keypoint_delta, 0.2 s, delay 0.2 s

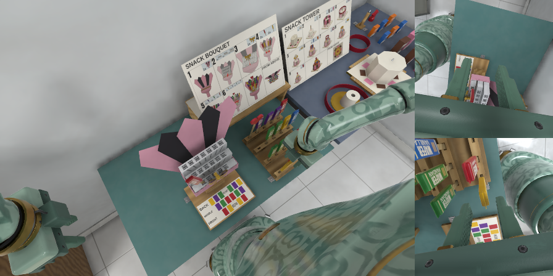R 258 738 261, 0 100 1, 57 0 -82, 34. L -276 432 19, 0 100 0, -56 0 83, 34. Base. Camera 905, -5 90 43, 100 5 0

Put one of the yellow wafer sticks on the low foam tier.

R499503500501500500501500500 L500500500 B500500500
